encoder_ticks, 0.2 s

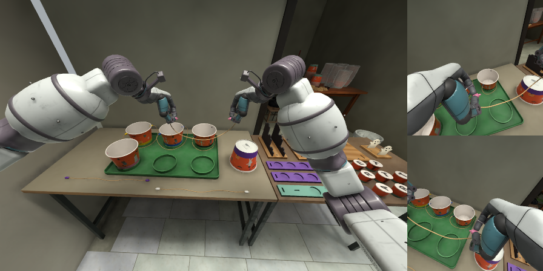R joints 79 30 -24 114 49 -101 50, 740 -121 1137, -1 33 -94, 100 1 0, 0, tips 24 44 133, 27 69 136, 9 56 78. L joints 100 50 -56 114 64 -79 65, 740 131 1134, 0 -34 -94, -100 -1 0, 0, tips 26 -45 133, 28 -69 135, 9 -56 79. Torso joints 443. Base. Head 0 35. Camera 222 3 1416, 82 0 -57, 0 -100 0
2947,2393,1772,3343,2605,895,2614,0,24,44,133,27,69,136,9,56,78,3180,2619,1407,3348,2780,1153,2786,0,26,-45,133,28,-69,135,9,-56,79,443,0,0,2048,2049,2446

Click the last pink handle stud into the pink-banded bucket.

2944,2395,1774,3341,2606,898,2612,0,25,52,130,29,60,131,9,56,78,3181,2615,1405,3345,2777,1150,2787,0,27,-53,129,29,-60,130,9,-56,79,443,-35,13,2109,2049,2446
